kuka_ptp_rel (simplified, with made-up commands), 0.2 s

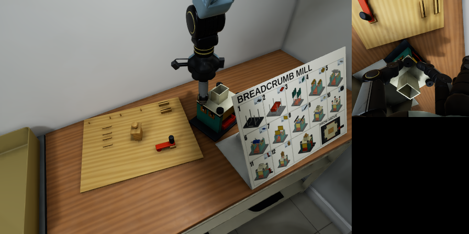R joints -9 39 -10 110 10 29 22, 697 4 147, 5 -2 -100, 87 -50 5, 32, tips 0 -30 176, 30 125 157, 0 25 178, -30 125 157. Torso joints 628. Base. Camera 220 311 653, 62 -25 -74, -45 -89 -8

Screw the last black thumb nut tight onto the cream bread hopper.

PTP_REL {A1 -0.85, A2 0.81, A3 -0.11, A4 -1.89, A5 0.04, A6 1.10, A7 0.93}
GRIP(30.5)
SET_thumb({thumb_x 0.0, thumb_y -0.7, thumb_z 1.2})
